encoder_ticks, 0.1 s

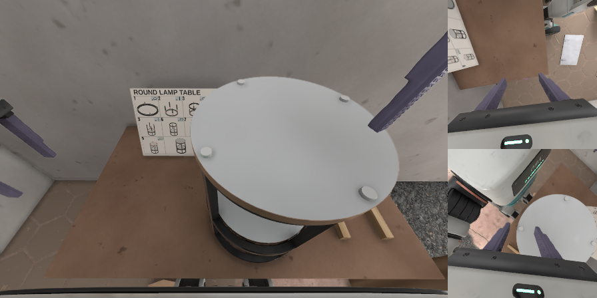R joints 133 54 -78 115 148 -105 -42, 236 -172 1141, -14 24 -96, 86 52 1, 68. L joints 85 86 -68 116 97 -106 -62, 347 421 932, 0 0 -100, -100 4 0, 90. Torso joints 278. Base. Head 0 50. Camera 147 0 1243, 64 0 -77, 0 -100 0
3557,2667,1158,3354,3736,848,1574,68,3018,3028,1273,3364,3155,843,1343,90,278,0,0,2048,2047,2616

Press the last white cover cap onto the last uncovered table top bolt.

3584,2637,1161,3290,3759,811,1578,80,3019,3027,1274,3363,3156,841,1343,90,278,0,0,2048,2048,2616
